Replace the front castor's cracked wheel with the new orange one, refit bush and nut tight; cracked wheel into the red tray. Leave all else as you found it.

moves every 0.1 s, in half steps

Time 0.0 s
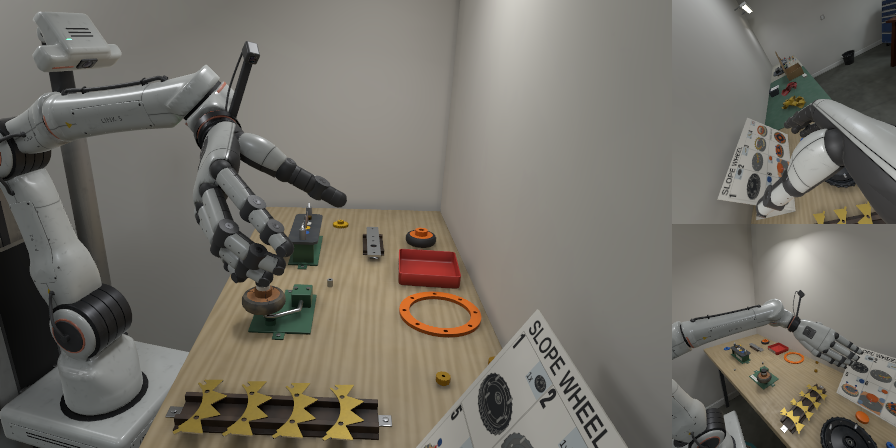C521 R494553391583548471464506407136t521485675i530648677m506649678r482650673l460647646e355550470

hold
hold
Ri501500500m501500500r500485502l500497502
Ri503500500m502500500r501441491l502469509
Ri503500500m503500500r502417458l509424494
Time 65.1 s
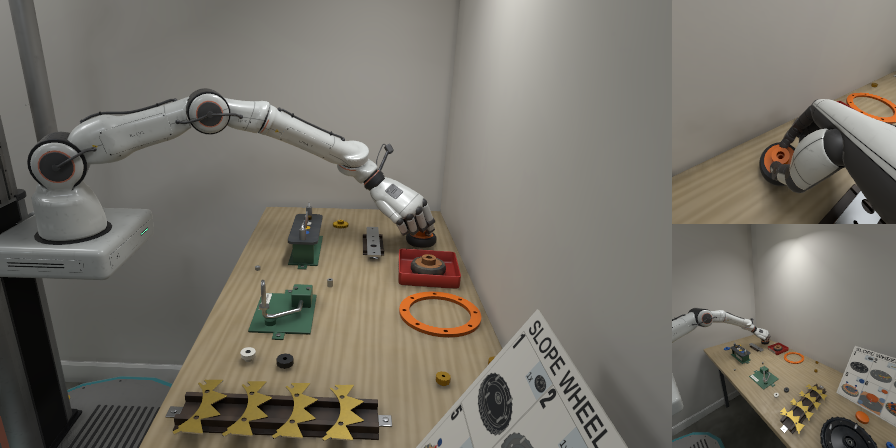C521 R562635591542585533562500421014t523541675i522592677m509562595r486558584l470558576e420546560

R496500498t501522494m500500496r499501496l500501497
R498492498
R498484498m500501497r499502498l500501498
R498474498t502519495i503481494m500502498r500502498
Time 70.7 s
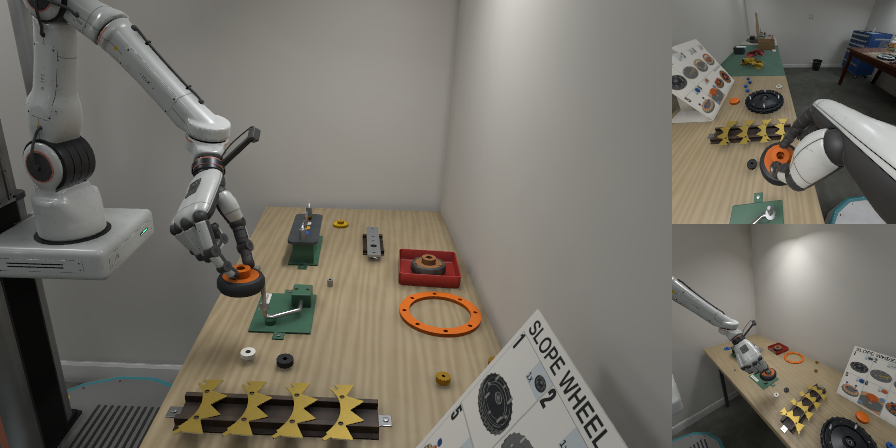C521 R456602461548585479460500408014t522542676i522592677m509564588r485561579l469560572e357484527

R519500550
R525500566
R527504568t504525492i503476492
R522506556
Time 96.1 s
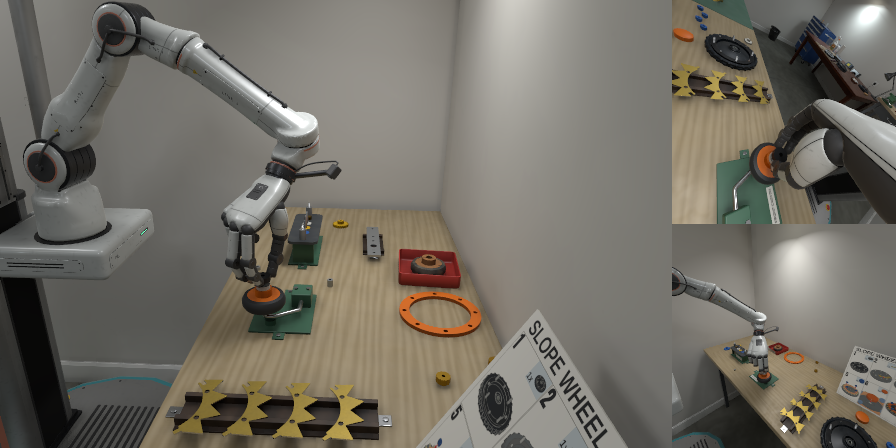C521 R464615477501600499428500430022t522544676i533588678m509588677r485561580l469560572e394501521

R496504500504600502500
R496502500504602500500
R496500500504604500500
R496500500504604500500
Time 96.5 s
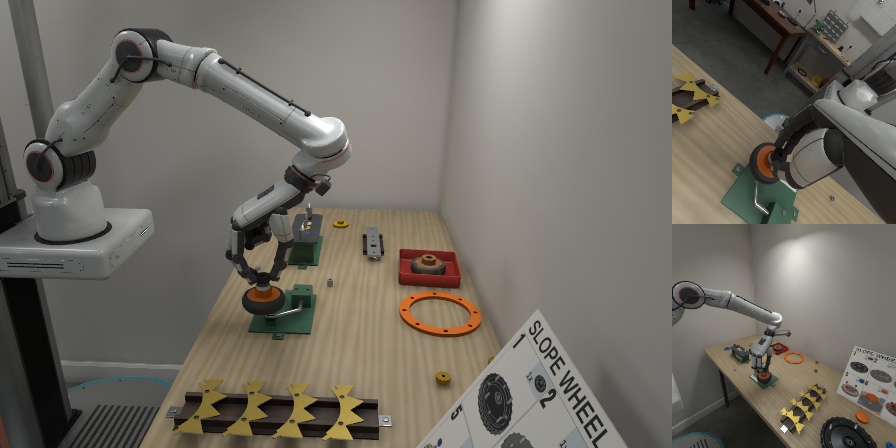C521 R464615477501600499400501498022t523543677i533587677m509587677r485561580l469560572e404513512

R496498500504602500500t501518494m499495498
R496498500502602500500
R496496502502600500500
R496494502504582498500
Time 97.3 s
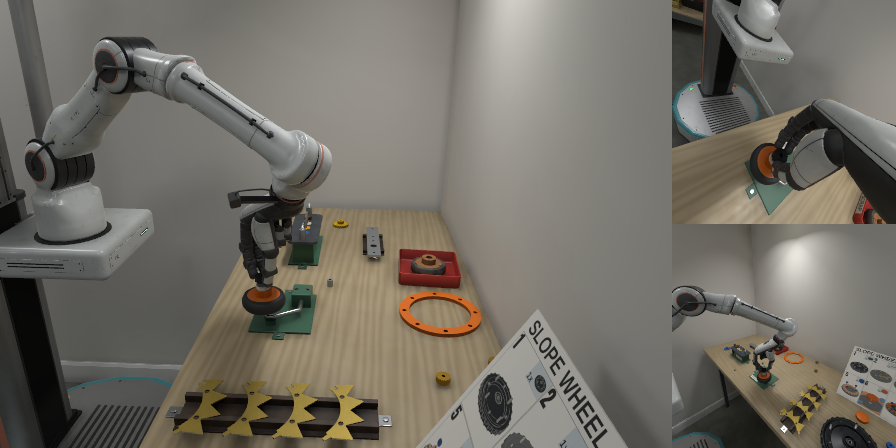C521 R464615477499600500448500585022t521543676i533587677m508587677r485561580l469560572e401515498

hold
Rt502510498i499496499m500497499
R498492504t500501500i500499500m500499500
Rt500499500i500501500m500501500
R494494503500498500500t500499500i500502500m500502500
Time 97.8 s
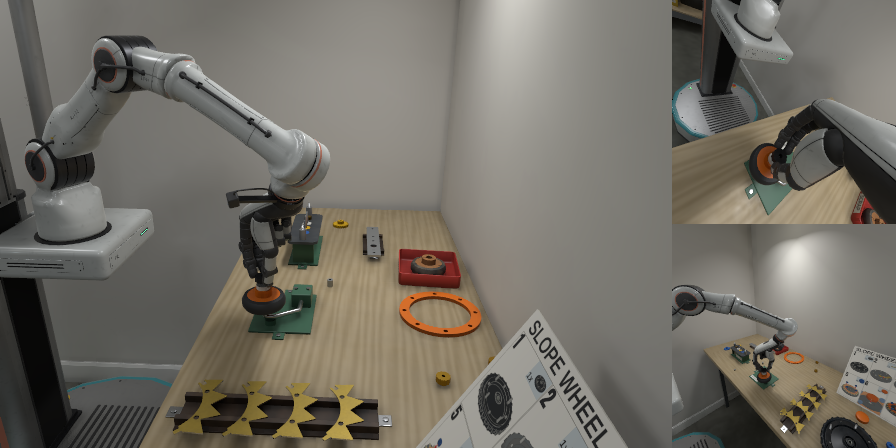C521 R464614477500600500448500585025t521541677i533588678m508588677r485561580l469560572e400515498

R478502504500488500500t500499500i500502500m500503500
R462508506500478500500t500499499i500502500
R457506511500472500500
R461504516500472500500t502506499i500501500
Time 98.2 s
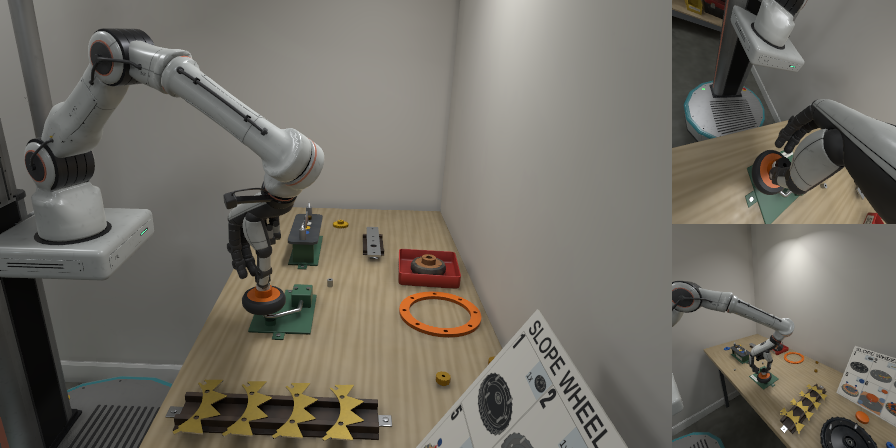C521 R458615478501600500437501577037t520531677i533590678m508590677r485561580l469560572e398511501

R468502525500472502500t501511498
R478502535500472504500t498513498
R498500538500470502500t495511498r501500500l499500500
R516500535500470502500t492507499
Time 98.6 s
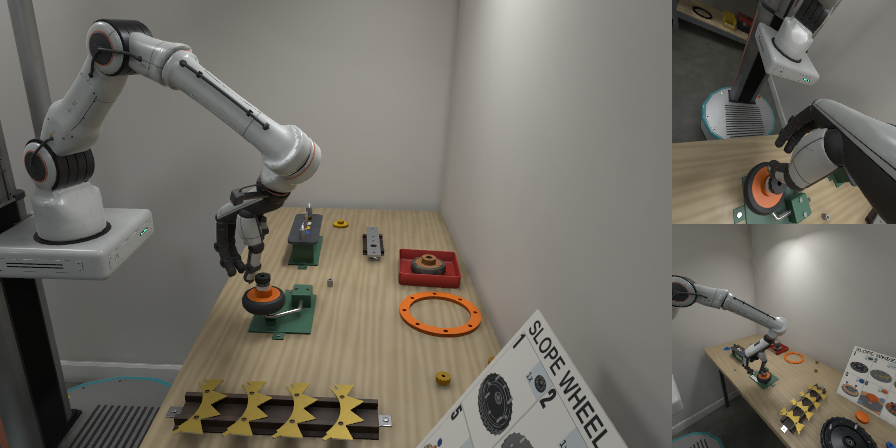C521 R454615483501600499422501563024t527544675i533590678m508591677r486561579l468560572e397508505

R530500519500470502500t491501500
R534502498500470502500t494496501
R528500481500470500500t497494501r499500500l501500500
R521500472500472500500t500492501
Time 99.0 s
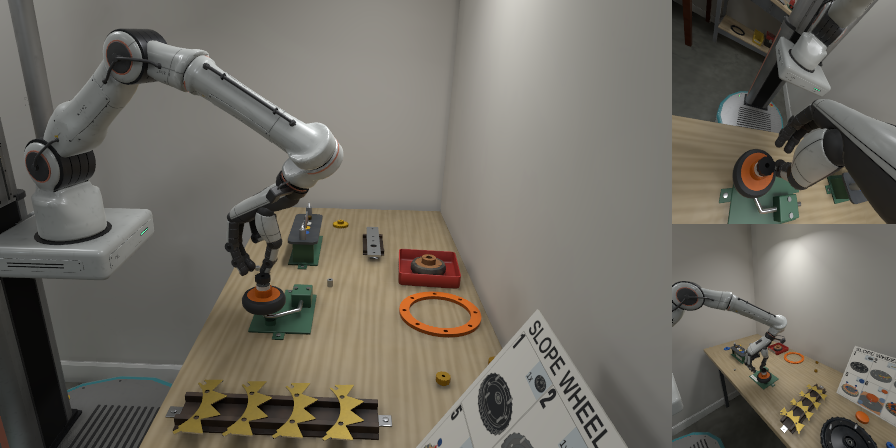C521 R460615485500600500412500547021t517548674i533590678m508591677r486561580l468560572e402512508

R512500465500472500500t502491501
R504500459498472500500t505492502
R490500461498472500500t508495502
R478500464498472500500t509499501
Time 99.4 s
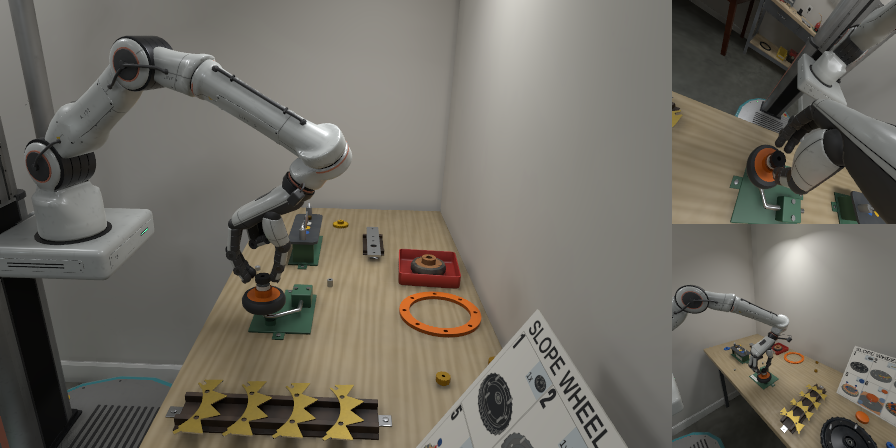C521 R462615477500600501403500524035t515534677i533590678m508591677r486561580l468560572e404515507

R469500473498472500500t509504500
R464500484498472500500t507509499
R459498496498472500500t503512498
R461498508498472500500t499513498
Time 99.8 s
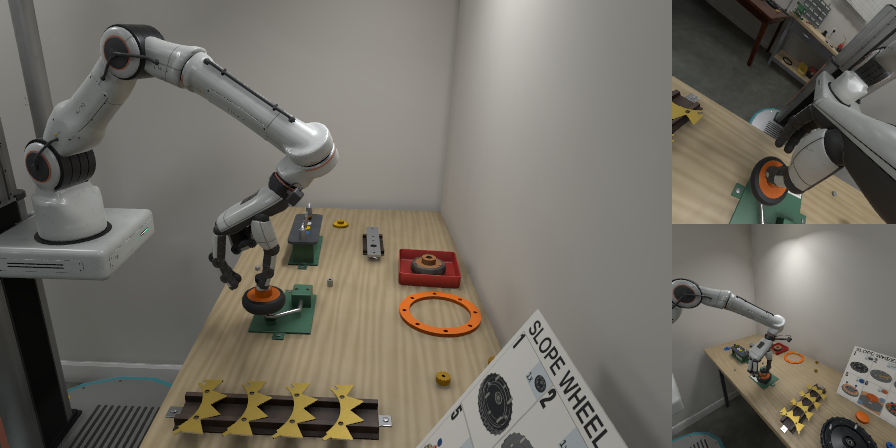C521 R456616473501600500400501503036t528533677i533590678m508591677r486561580l468560572e399509509

R472500525500472502500t495512498
R488500537500472502500t493507498
R510500535498472502500t491501499
R527500525498470500500t492496501
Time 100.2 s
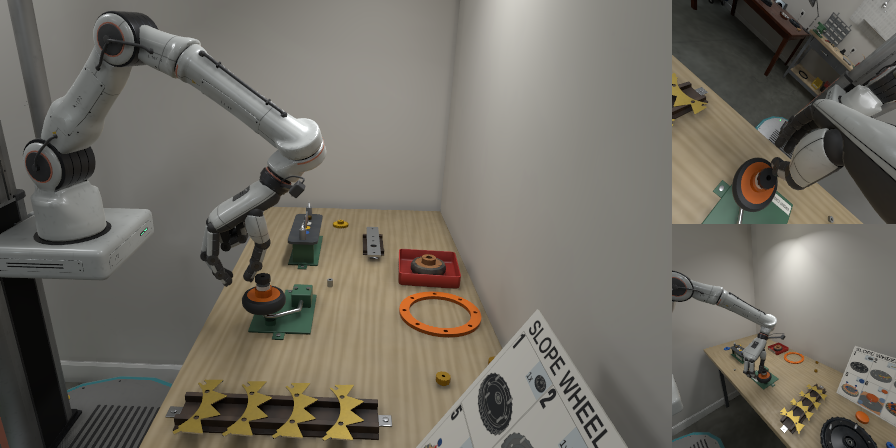C521 R453616479500600500401500483020t523549674i533590678m508591677r486561580l468560572e396504515

R535500508500470500500t495493502
R536500494500470500500t498490503
R532500483500472500500t501490502
R528500475500472500500t505491502
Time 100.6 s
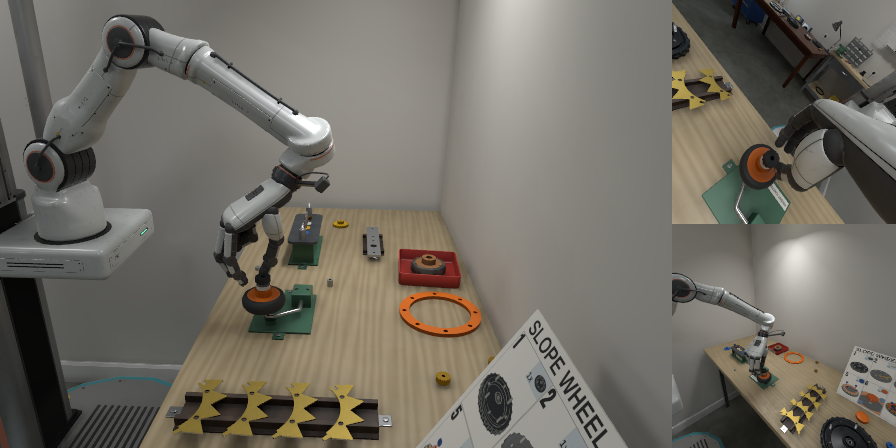C521 R460616479500600500408500462027t513542675i533590678m508591677r486561580l468560572e398506517

R519498466500472498500t507494501
R506498461498472498500t508498501
R492498461498472498500t507502500
R484498465498472498500t506506499
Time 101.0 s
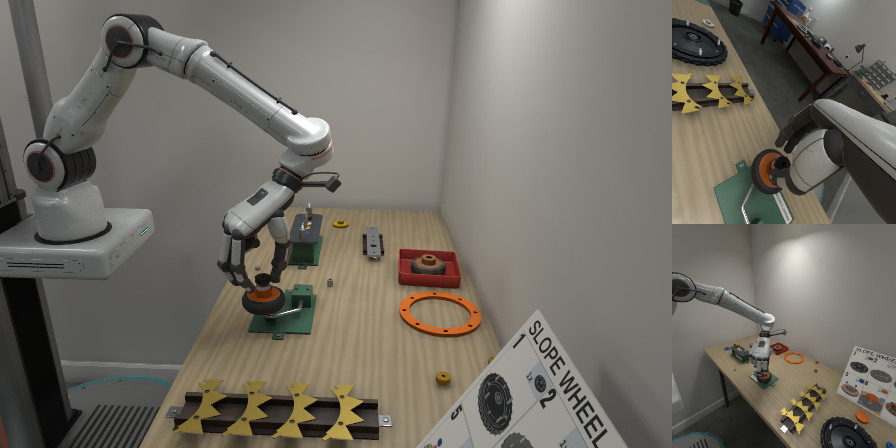C521 R463616472500600500418500443040t521529677i533590678m508591677r486561580l468560572e397505517

R473500471498472500500t503510499
R464500480498472500500t499514498
R462500498500472500500t495514498
R466500520500472500500t491510498
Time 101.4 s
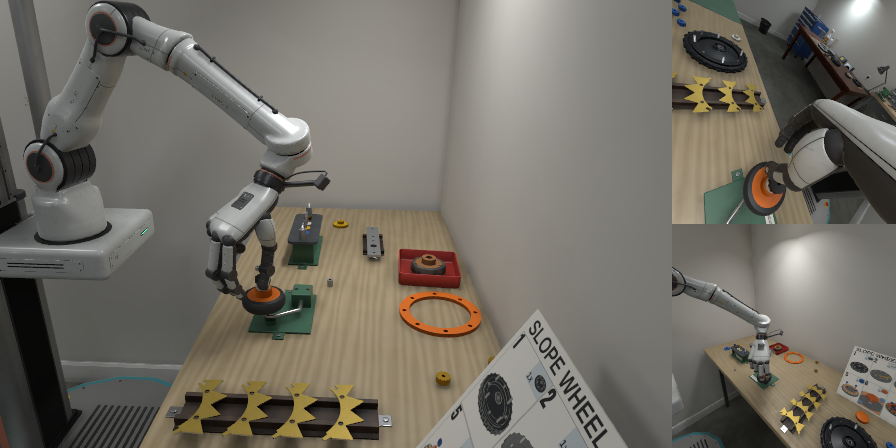C521 R458616467501600500429500429031t531538677i533590678m508591677r486561580l468560572e390499518

R483498534498470500500t489504499
R502500538498470500500t491497500
R519502532500470502500t494493501
R529500525500470500500t497490502
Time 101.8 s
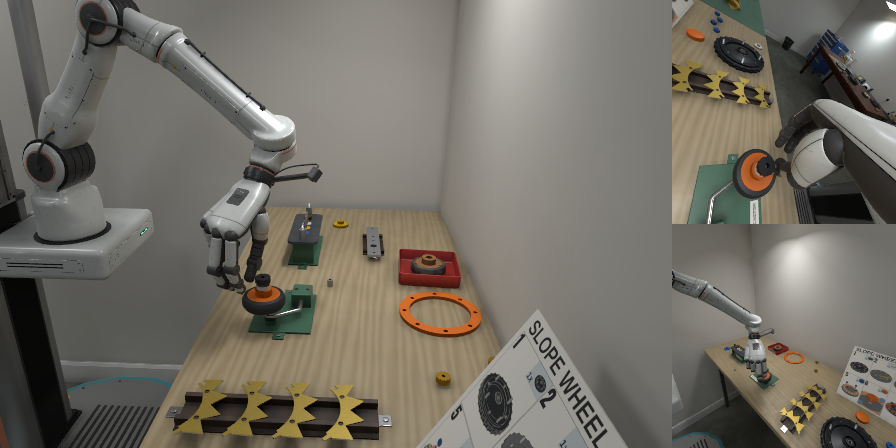C521 R456616474500600500449500414019t517550673i533590678m508591677r486561580l468560572e385495522

R535500512500472500500t500489503
R538500502500472500500t504490503
R537498488500472498500t507494502
R530498477500472498500t508498501
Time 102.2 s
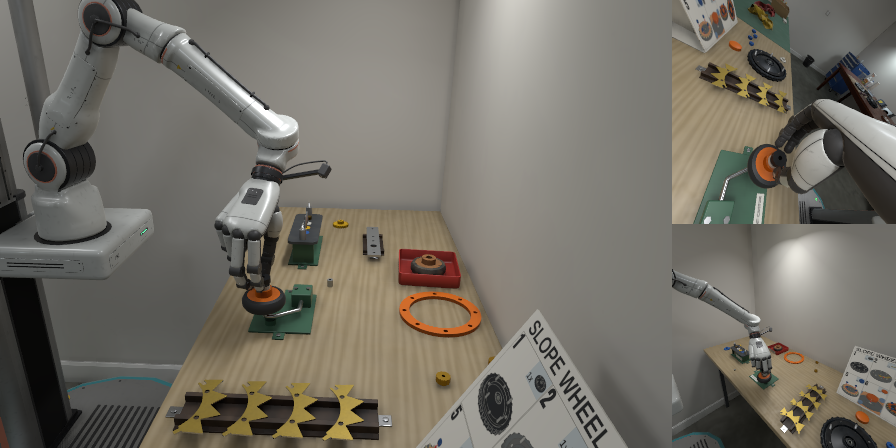C521 R463616475499600500466500406033t514536676i533590678m508591677r486561580l468560572e385495523

R519498470500472498500t508502500
R511498467500472498500t506506499
R498498462500472498500t504509498
R484498461498472498500t500511498
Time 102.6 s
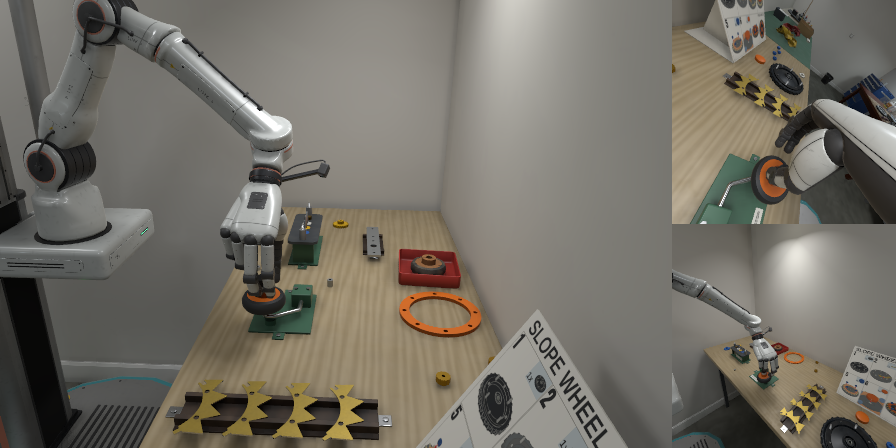C521 R468616469499600501489500401038t527531677i533590678m508591677r486561580l468560572e383494521

R469498473498472498500t496512498
R461500492500472498500t492509498
R463502514500472500500t489502499r501500500
R475502531500472500500t490497501
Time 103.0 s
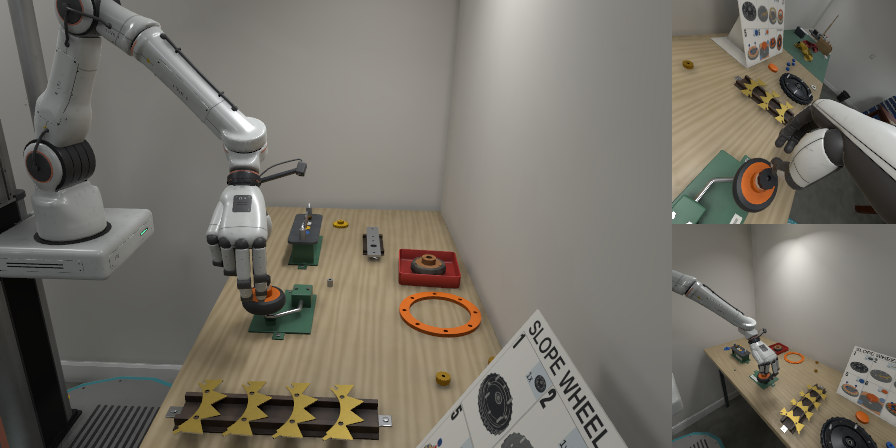C521 R462616466500600500509500400020t524549674i533590678m508591677r486561580l468560572e374490521

R492502539500470500500t493493502
R504500540500470500500t497490503
R518500536500472500500t501488503r499500500
R525500530500472498500t504490502
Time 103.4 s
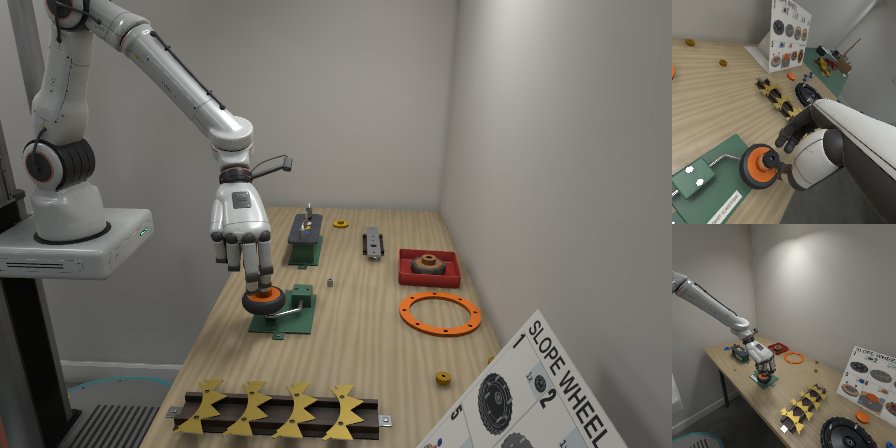C521 R462616473499600500531500405026t512543675i533590678m508591677r486561580l468560572e369488524

R534500519500472498500t508492502
R537498504500474498500t509498501
R533498492502474500500t508502500
R531498487502472498500t506506499
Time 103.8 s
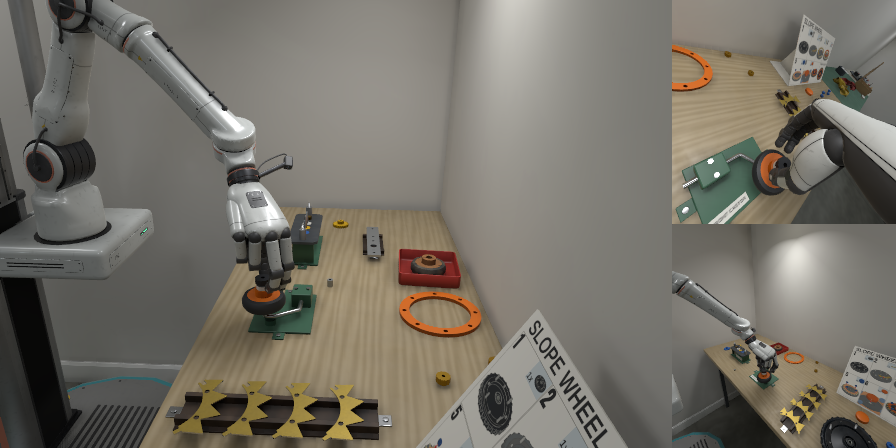C521 R469617475499600500550500413039t520530678i533590678m508591677r486561580l468560572e370488523

R528496495500472498500t504510498
R519498510500472498500t500511498
R492498523500472498500t498509498
R461498528500474498500t497502500i500502500m500502500r500498505l501498505
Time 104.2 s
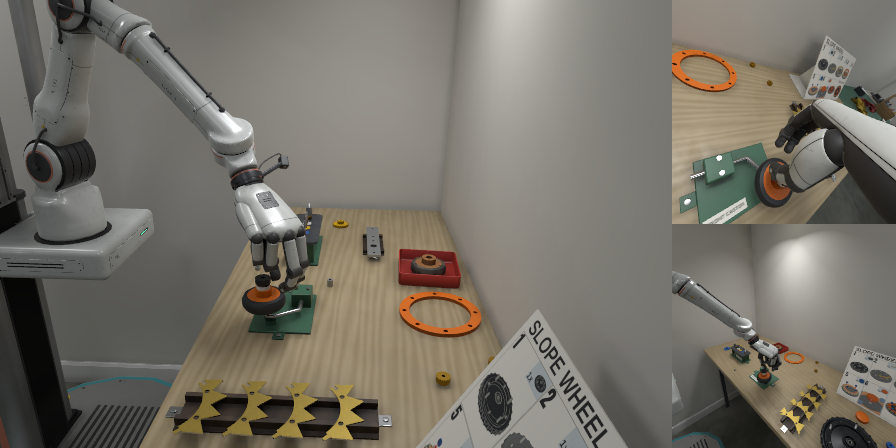C521 R473617477499600500567500426028t524541675i533590678m508591677r486561580l468560572e370488522

R445498514500484498500t498499501l501499505
R445500496m500502500l501497507
R465502492r500499503l501498504
R488500497502500500500i500501500l501498504
